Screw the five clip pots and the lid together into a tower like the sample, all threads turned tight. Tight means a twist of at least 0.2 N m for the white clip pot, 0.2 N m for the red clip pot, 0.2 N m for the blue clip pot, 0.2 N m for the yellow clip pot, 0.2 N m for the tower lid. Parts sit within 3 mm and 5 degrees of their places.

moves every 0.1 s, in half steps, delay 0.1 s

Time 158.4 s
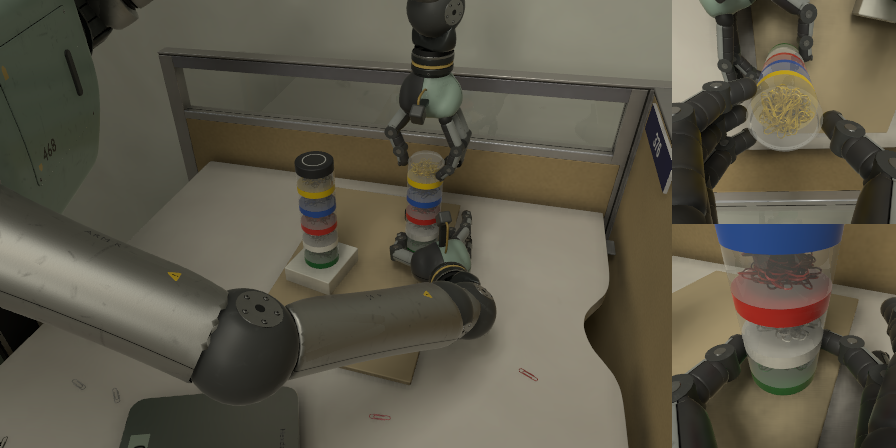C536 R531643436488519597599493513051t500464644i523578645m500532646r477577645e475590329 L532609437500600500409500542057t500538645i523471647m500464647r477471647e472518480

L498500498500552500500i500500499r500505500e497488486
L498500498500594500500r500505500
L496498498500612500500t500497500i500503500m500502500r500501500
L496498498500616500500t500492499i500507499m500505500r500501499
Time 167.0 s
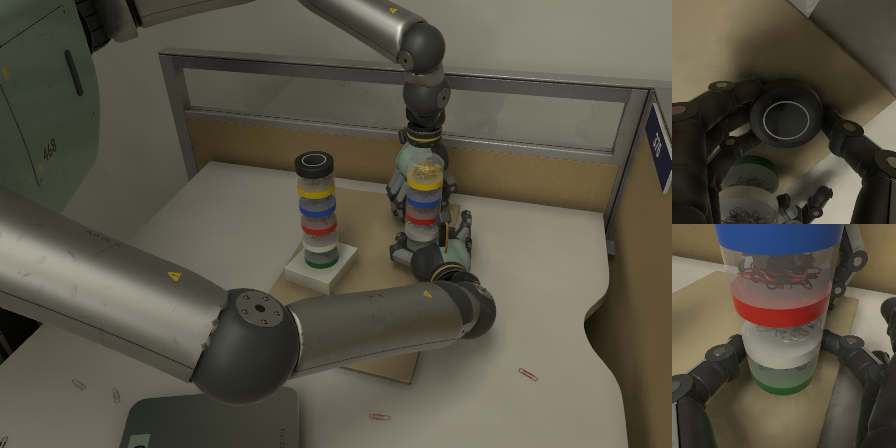C536 R531643436488519597599493514051t500464644i523578645m500532646r477577645e475590329 L533647458500600500598500522053t500537645i523475647m500466646r477476647e475544494

L498460500i500510497
L498430498
L496410498
L496400498e490440495
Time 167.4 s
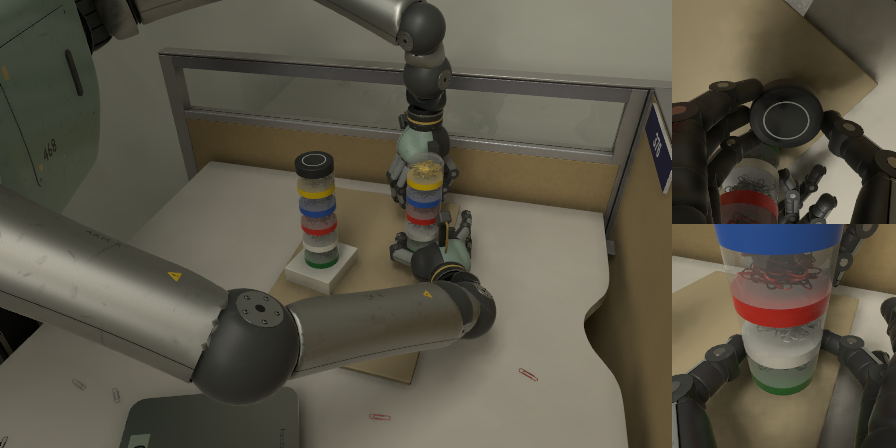C536 R531643436488519597599493514051t500464644i523578645m500532646r477577645e475590329 L533637458500600500598500522052t500537645i523476647m500467647r477476647e474540495

L496396500e487428487
L498396498e487428481
L498394498e484430477
L498404498500488500500e484440477
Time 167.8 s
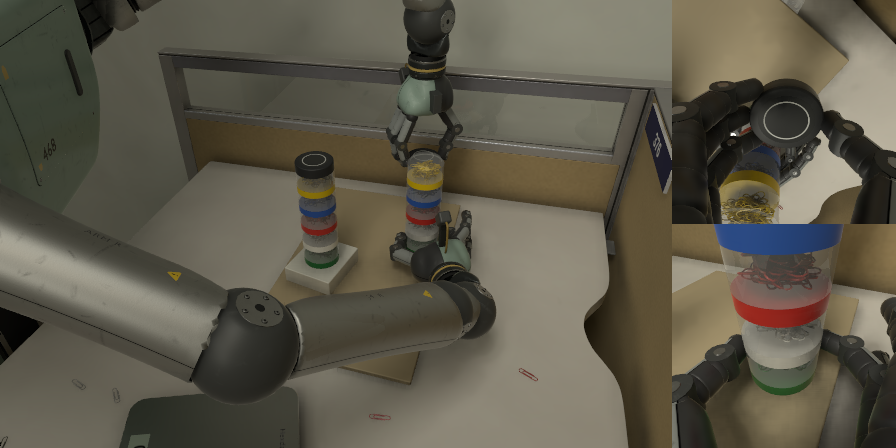C536 R531643436488519597599494514051t500464644i523578645m500532646r477577645e475590329 L533615458500600500598500522052t500537645i523476647m500467647r477477647e470525494

L498426500500452500500e488456479
L496448500500416502500e492468478
L498460498500398502500e493476480
L498464494500394500500e497480480
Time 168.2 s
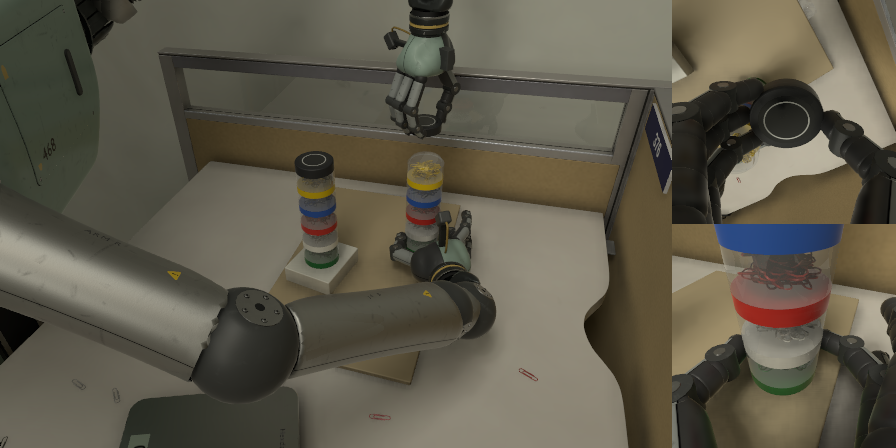C536 R531643436488519597599493514051t500464644i523578645m500532646r477577645e475590330 L533600459500600500579500561052t500537645i523476647m500467647r477477647e466514491

L497466486500392500500e498484478
L496472478500394500500e498484476
L496486470500392500500e502490474
L494496466498392500500e508500477
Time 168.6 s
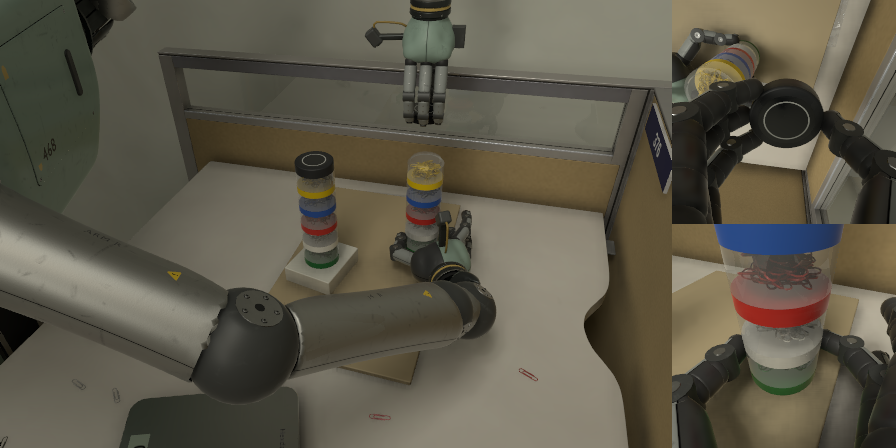C536 R531643436488519597599493514051t500464644i523578645m500532646r477577645e475590329 L533594455500600500511500599052t500537645i523476647m500467647r477477647e465509487

L493504464498392500500e512506477
L495508464500392500500e513510479
L495510464500392500500e512510477
L493508464498392500500e510506477
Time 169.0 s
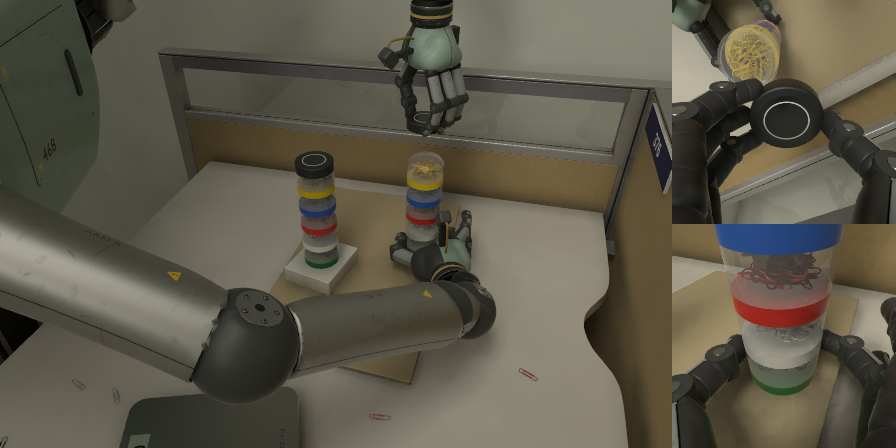C536 R531643436488519597599493514051t500464644i523578645m500532646r477577645e475590329 L532596448500600500436500577052t500537645i523476647m500467647r477477647e466509484

L493508464498392500500e510508477
L496510468498394500500e512510477
L496514468500394500500e515518481
L494512474500410500500e517524487
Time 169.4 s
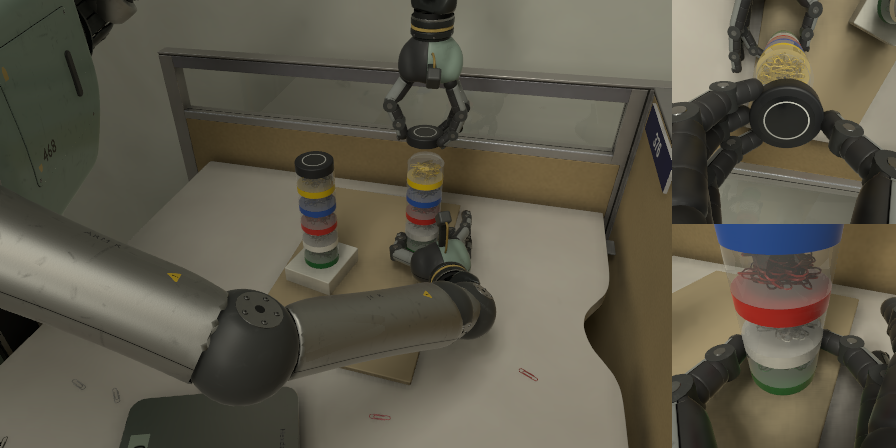C536 R531643436488519597599493514051t500464644i523578645m500532646r477577645e475590329 L531598441500600500402500517052t500537645i523476647m500467647r477477647e468510480

L495508484498448500500e512516493
L498502496498484500500e506508496
hold
hold
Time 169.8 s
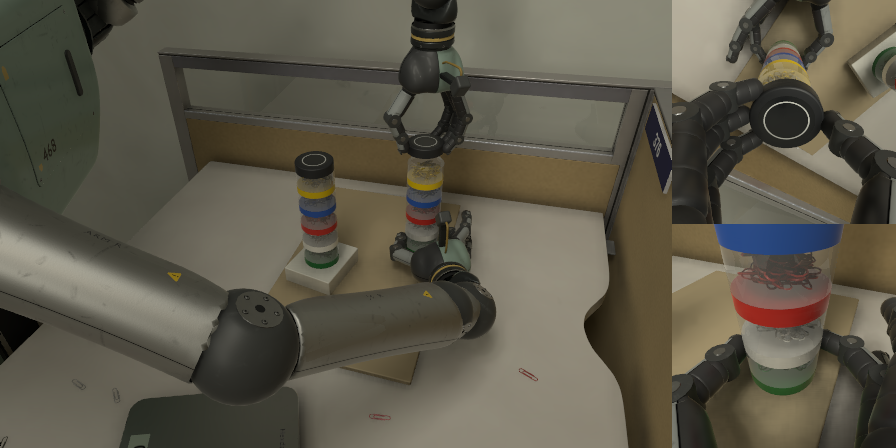C536 R531643436488519597599493513051t500464644i523578645m500532646r477577645e475590329 L531600437500600500403500475052t500537645i523476647m500467647r477477647e469513479

L500508500
L502520502
L502522502502500500500
L500518500502508500500
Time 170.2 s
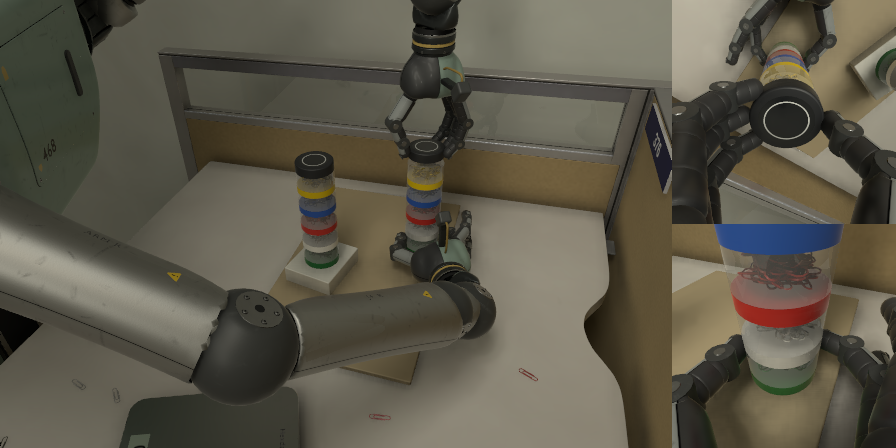C536 R531643436488519597599493514051t500464644i523578645m500532646r477577645e475590329 L532602437500600499403500475052t500537645i523476647m500467647r477477647e470514479

L498510498500548498500
L498502498500592498500
L498500498500614500500e493478480
L498500496500618500500
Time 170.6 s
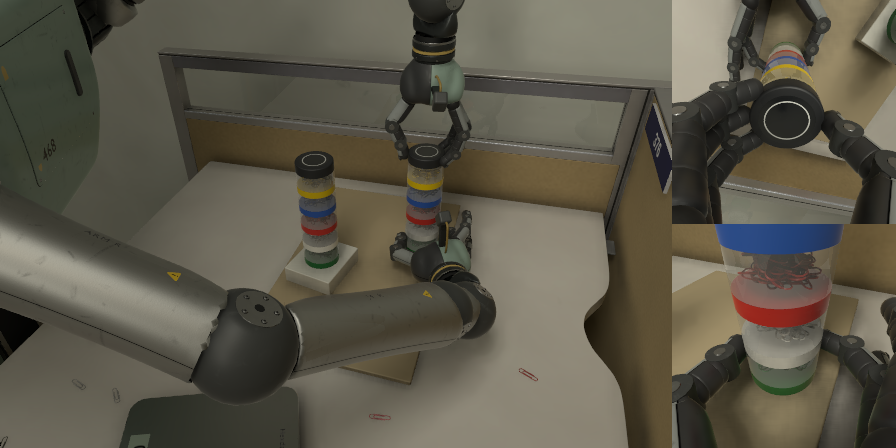C536 R531643436488519597599493513051t500464644i523578645m500532646r477577645e475590329 L532604437500600500401500510052t500537645i523476646m500467646r477477647e470514478

L496500496500620498500
L496500498500620498500e490476479
L496500498502616500500
L494500498502614500500e495490484
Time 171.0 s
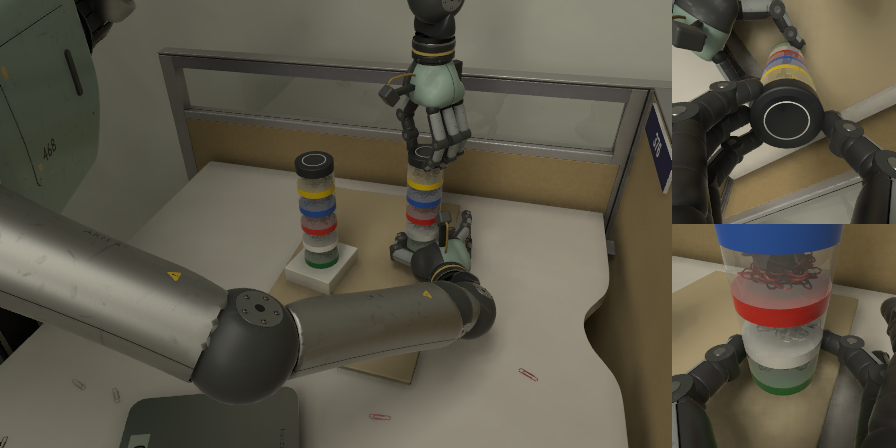C536 R531643436488519598599493513051t500464644i523578645m500532646r477577645e475590329 L532604437500600500454500589052t500537645i523476646m500467646r477477647e467508474

L494500500500614500500e500498494
L494500502500612500500e502502498
L494500500500614500500e502502496
L494500500500612500500e504504496
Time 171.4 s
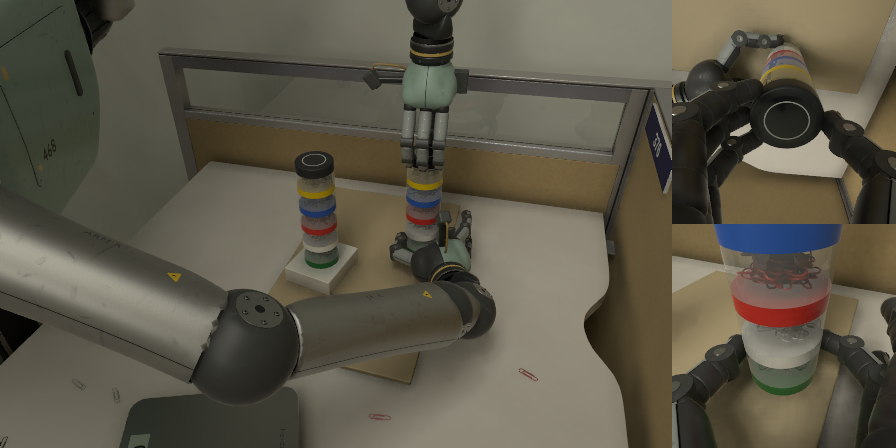C536 R531643436488519598599493513051t500464644i523578645m500532646r477577645e475590329 L531604436500600500537500593052t500537645i523476646m500467646r477477647e466505473

L496500502500612500500
L496500504502614500500e501498492
L496500502502614500500e504502494
L496500504500612500500e504504496
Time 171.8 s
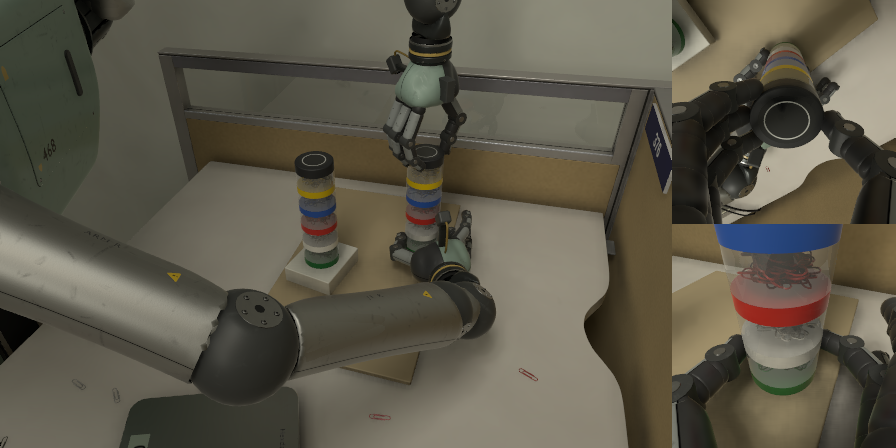C536 R531643436488519598599493513051t500464644i523578645m500532646r477577645e475590329 L530604437500600500594500534052t500537645i523476646m500467646r477477647e465504473

L498500504500612500500e502500494
L498500504502612500500e502502494
L498500502502612498500e503502492
L500500502500612500500e502502494
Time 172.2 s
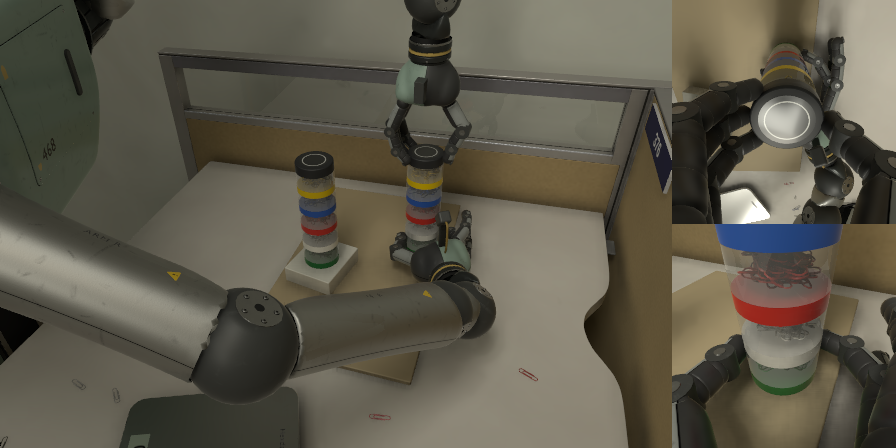C536 R531643436488519598599493513051t500464644i523578645m500532646r477577645e475590329 L530605437500600500588500452052t500537645i523476646m500467646r477477647e465503472

L500500504500612500500e504504494
L500500504500614500500e506508496
L500500502502614498500e506508498
L502500500502614498500e508510497
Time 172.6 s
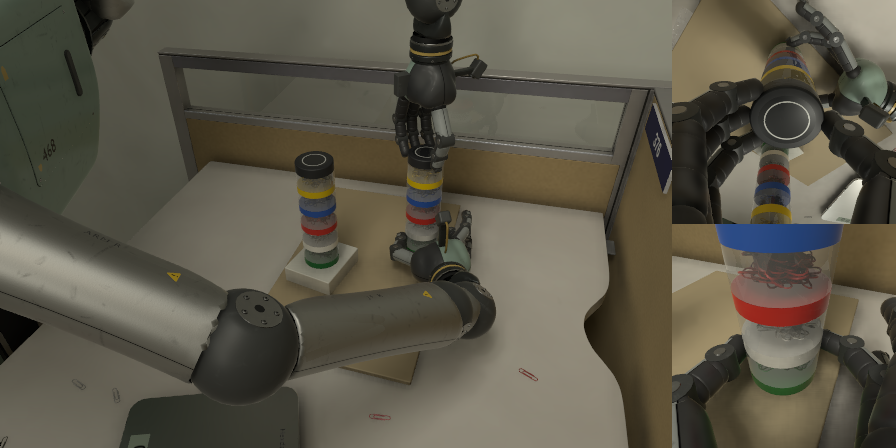C536 R531643436488519598599493513051t500464644i523578645m500532646r477577645e475590329 L531605438500600500534500406052t500537645i523476646m500467646r477477647e465503472

L500500500500604500500e508510495
L500500502500562500500
L498500502500522500500
L498500500
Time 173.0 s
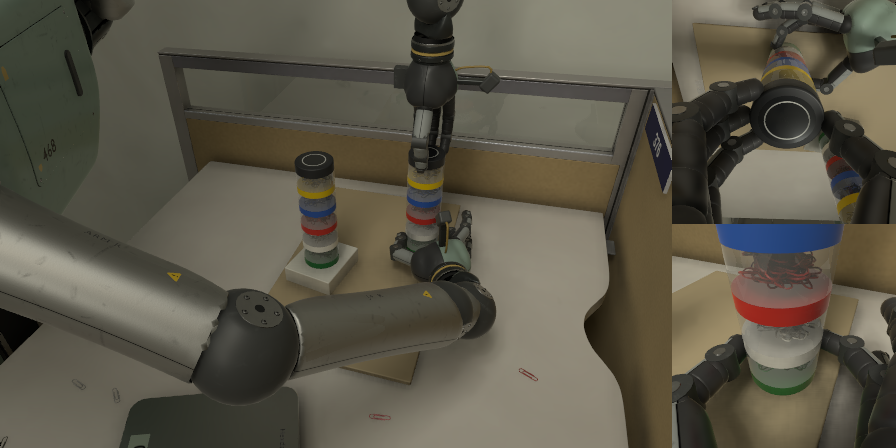C536 R531643436488519598599494513051t500464644i523578645m500532646r477577645e475590329 L531605438500600500466500406052t500538645i523476646m500468646r477477647e465504472

hold
Lt500489499i500506499m500505499r500506498
L498500500500502500500t500497500i500502500m500501500r500502500
L498498500500506498500t500501500i500499500m500499500r500499500e508510503
L498498502500508498500e508512505
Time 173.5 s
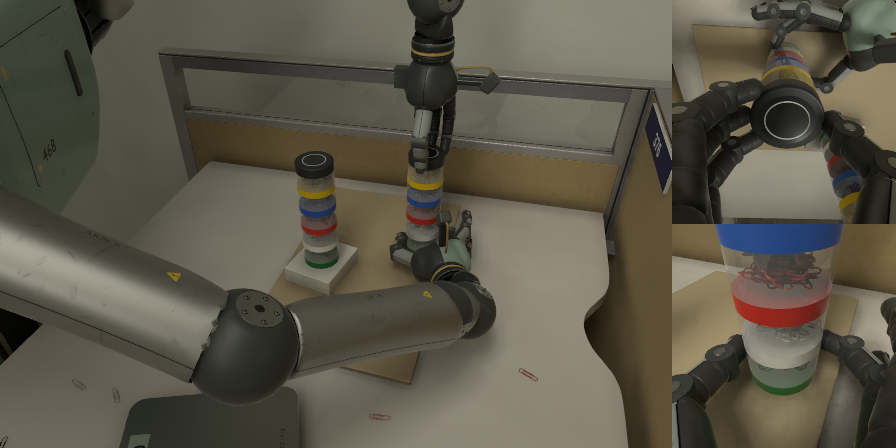C536 R531643436488519597599494513051t500464644i523578645m500532646r477577645e475590329 L531605438499600500464500407053t500538645i523476647m500467646r477477647e465504472

L498498500500496500500i500499500m500499500r500499500e511520507
L498498500500450500500t500501500i500499500m500498500r500499500e523544520
L498500500500406500500t500503500i500496500m500496500r500496500
L496500502500386500500t500506500i500492500m500494500r500491500
